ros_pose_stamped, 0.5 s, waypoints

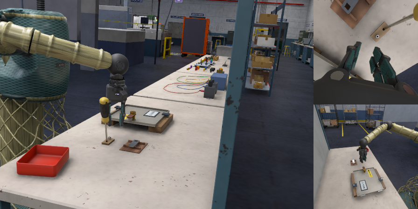R 774 -264 74, 0 0 -100, -76 -65 0, 36. Camera 1506 -1292 466, -45 86 -24, 87 48 7
pose: {position: {x: 0.7739, y: -0.2638, z: 0.0735}, orientation: {x: 0.909, y: -0.416, z: 0.000, w: 0.001}}
gripper: {position: 0.0358}

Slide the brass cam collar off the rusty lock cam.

pose: {position: {x: 0.7641, y: -0.1580, z: 0.1081}, orientation: {x: 0.829, y: -0.559, z: 0.001, w: 0.002}}
gripper: {position: 0.0399}
